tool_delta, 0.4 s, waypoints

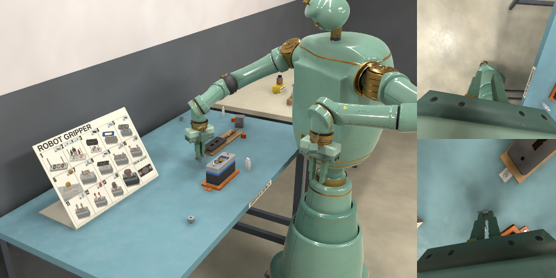R -49 795 1612, -1 100 2, 87 0 49, 9. L 318 659 1166, -1 100 0, -76 0 65, 23. Base. Camera 845, -1 41 91, 100 2 0

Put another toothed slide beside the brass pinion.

R447518443500499549491 L500500500 B500500500
